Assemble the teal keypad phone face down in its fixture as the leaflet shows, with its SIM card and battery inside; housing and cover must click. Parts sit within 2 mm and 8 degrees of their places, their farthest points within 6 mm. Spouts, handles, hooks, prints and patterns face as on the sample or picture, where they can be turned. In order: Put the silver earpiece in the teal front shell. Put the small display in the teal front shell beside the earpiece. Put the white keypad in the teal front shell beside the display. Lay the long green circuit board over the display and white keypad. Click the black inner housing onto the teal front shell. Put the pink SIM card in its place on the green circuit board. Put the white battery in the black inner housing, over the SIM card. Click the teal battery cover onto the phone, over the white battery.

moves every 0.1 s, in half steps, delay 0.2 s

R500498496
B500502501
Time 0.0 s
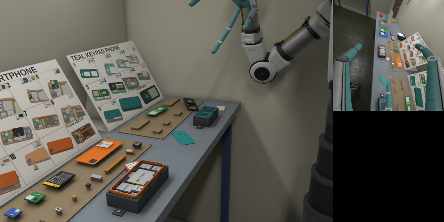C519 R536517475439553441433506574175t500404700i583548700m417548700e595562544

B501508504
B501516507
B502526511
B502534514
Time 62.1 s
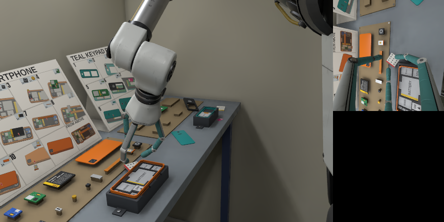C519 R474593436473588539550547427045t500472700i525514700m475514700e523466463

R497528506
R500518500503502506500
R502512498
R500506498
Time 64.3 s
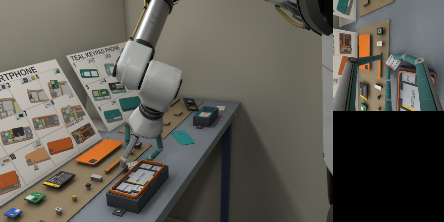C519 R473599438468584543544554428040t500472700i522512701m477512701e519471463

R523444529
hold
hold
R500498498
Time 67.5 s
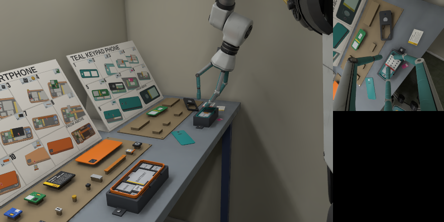C519 R536589526467592522584540462040t500472700i522512701m477512701e560443464

R500496498500500500500
hold
hold
hold
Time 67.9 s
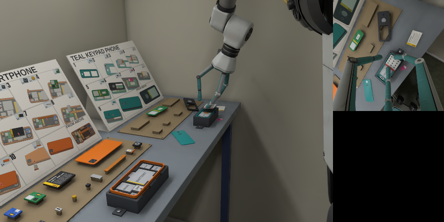C519 R537590527467592523584540462040t500472700i522512701m477512701e560444464

R498504500498500498500
R496512500495498495500
R496518501
R498516500494500497500
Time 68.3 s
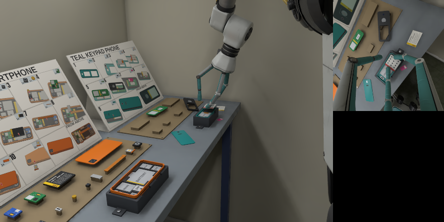C519 R536590527468592522584539462040t500472700i522512701m477512701e558445464

R498510498
hold
R499500494
R499498496
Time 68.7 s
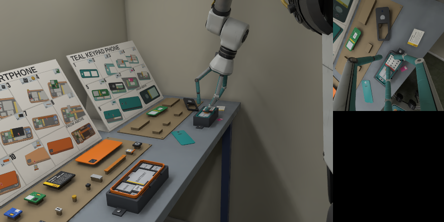C519 R536593527469593519585536461040t500472700i522512701m477512701e555447465

R499498496
R499496496
R502498498499500508500
R506500499496500516500
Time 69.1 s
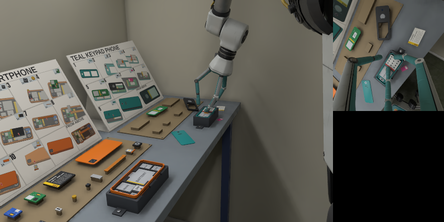C519 R535593527469593519585536461040t500472700i522512701m477512701e555447465

R510500499496500518500
hold
Ri497500500
R500496496i498501500
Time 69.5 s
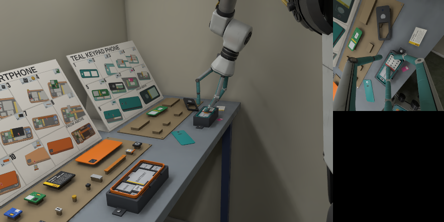C519 R536593527463591518582541461040t500472700i522511701m477512701e561448467

hold
hold
hold
Ri504502500m496502500
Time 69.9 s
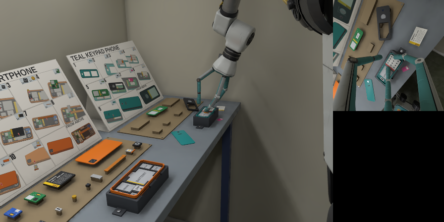C519 R536593527462591517582542461040t500472700i523511701m478512701e563448467

Ri505503500m495503500
Ri505503500
Ri505503501m499500500
Ri505503501m501499500
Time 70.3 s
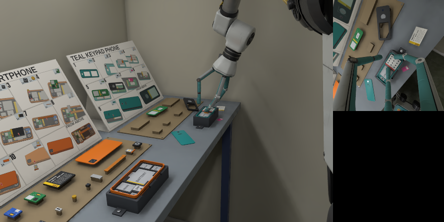C519 R536593527462591517582542461043t500472700i524512700m475513701e563448467

Ri504503502
Ri502502501
Ri501502501
Ri501502501
Ri501502501
Ri501502501
hold
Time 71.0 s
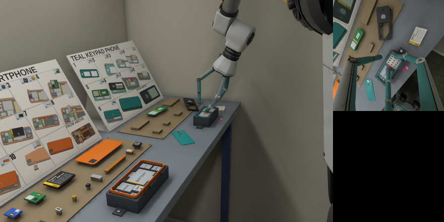C519 R536593527462591517582542461042t500472700i524512701m475513701e563448467

Ri502502501
Ri503502501
R500496498i501502499m500501499
R500494498i501503498
R500488498
R502480498
R502476496i500499500
R502478496
R500484496
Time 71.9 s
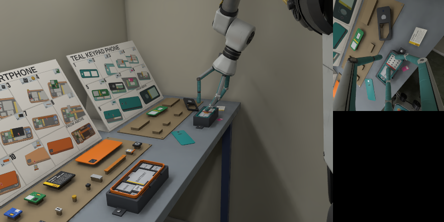C519 R536592527462591517582542461044t500472700i525515699m475514700e563447466

R500490498
hold
hold
R490490501502508502500t500499500i501501501m499501500e500504502
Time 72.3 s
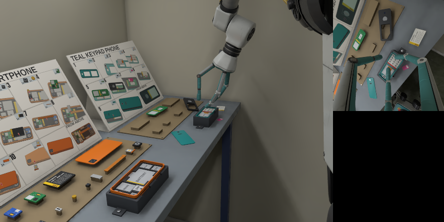C519 R536589527462591517582542461044t500472700i525514699m475514700e562446465

R473482505503518504500e494498497
R446480509507540509500e491494495
R428482513510558513500
R420488514514572516500
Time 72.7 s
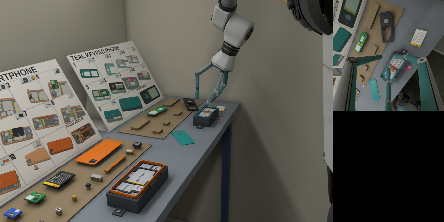C519 R532587529462590522577544454046t500471700i526515700m475514700e561444464

R422490514516578516500
R428494509518580514500e559540528
R431498505519580512500e571570543
R429500505521578511500e552598553
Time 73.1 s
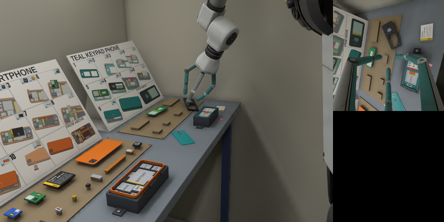C519 R519586533469583545547555431046t500471700i526515700m474515700e565444465

R429498507521576507500e517616557
R437498506520566504500
R449496506518556502500e500628546
R457498503516546500500e517652542
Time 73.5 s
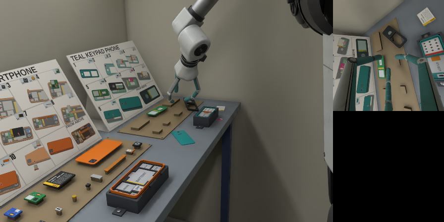C519 R508586535486577562516564424046t500471700i526515700m474515700e571456471

R463498505514542500500e540698537
R473498509512536500500e554742523
R481498510510532499500e540748501
R479498503508528499500e504716484
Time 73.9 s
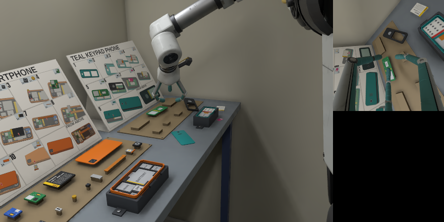C519 R501586537506571570494570429046t500471700i526515700m474515700e575490479

R472500499508524499500e469668478
R466500498508524497500
R468500500510524497500
R465502504510526497500
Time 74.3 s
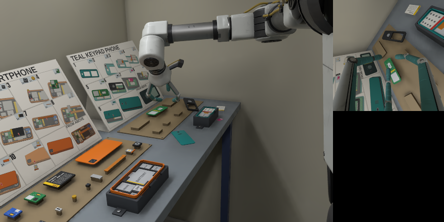C519 R498586539518569570483572433046t500471700i526515700m474515700e574521477

R459510505510528497500e404556476
R451516506508532497500e385522482
R451514508510532497500e381496485
R463512507508526497500e401488488
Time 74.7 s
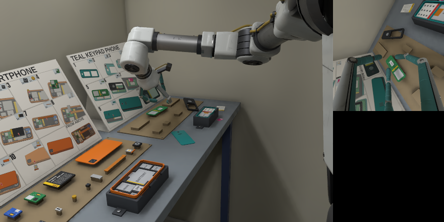C519 R493587539529566570475575439046t500471700i526515700m474515700e564530474

R475510505506518499500e431494487
R490506501e461496493
R498502498502504500500
hold
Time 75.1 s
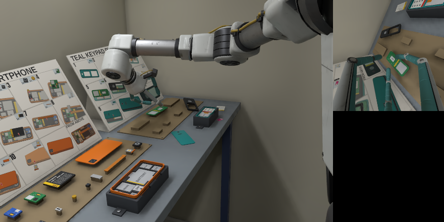C519 R487590541541562567468578447046t500471700i526515700m474515700e545529471

hold
hold
R507512505e496498500
R512524514e496498500
R514530514e490496501
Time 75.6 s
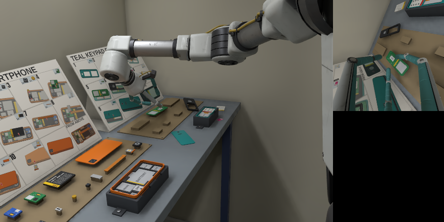C519 R487591541541562567468579447046t500471700i526515700m474515700e545529471

R511524509e488496500
R506516503e492498499
R502510498e490498499
hold
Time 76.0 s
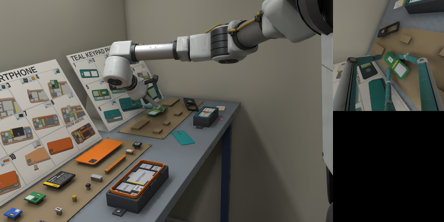C519 R489596543541561567468579448046t500471700i526515700m474515700e545528472

hold
R502496498500502500500
hold
hold
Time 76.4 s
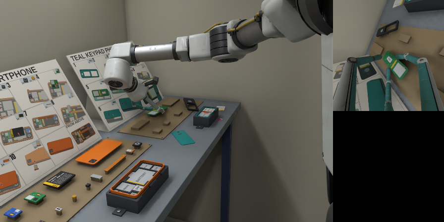C519 R489597543541562567468579447046t500471700i526515700m474514700e544527472

hold
Ri494497500m506497500
hold
Ri494497500m506497500
Ri493498500m507498500
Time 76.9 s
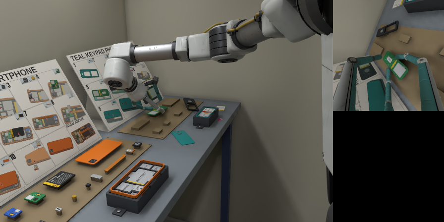C519 R489597543542562567468579448045t500471700i525514700m475514700e544527472

Rm508499500
Rm508499499
Ri492499499
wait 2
R502488496
R504476497500498500500e503484506
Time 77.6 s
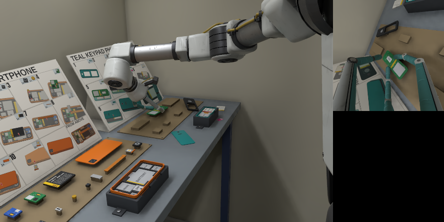C519 R489597543542562567468579448041t500471700i523511702m477511702e544527472

R513452492e518462516
R528432483500496502500e539442527
R556424469500496502500e573436531
R584430456500496504500e597428532
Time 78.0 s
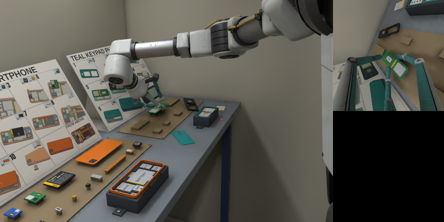C519 R490591542541562568468579447041t500471700i523512702m477511702e547522474

R604448444500494504500
R614464440500494504500
R619482436500492504500
R619492436500494504500
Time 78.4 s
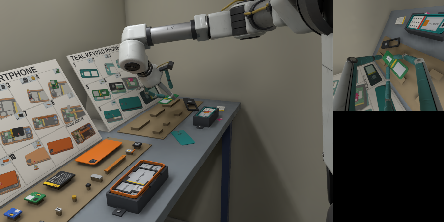C519 R503582536537562569468578446041t500471700i523512702m477511702e560513478

R615500438500494504500
R608506441500494502500
R593514449498496502500
R578518459
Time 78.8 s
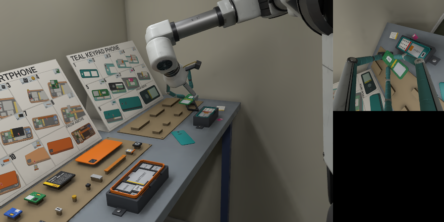C519 R522581526532563571469578445041t500471700i523512702m477511702e578498479

R552520472498500502500
R531518482
R513510492500500500500
hold
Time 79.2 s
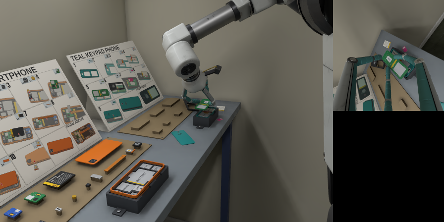C519 R534585520530563571469577444041t500471700i523512702m477511702e586488478

hold
hold
R500510500494500501500
R500520502490500501500
R501526504490500501500
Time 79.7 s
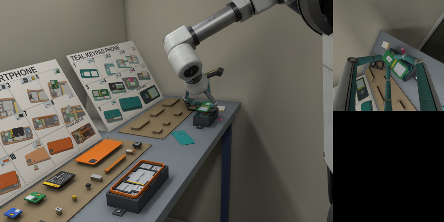C519 R535586519530563571469577444041t500471700i523512702m477511702e586488478

R502524502492502501500
R502516500
R504506499
R506500499
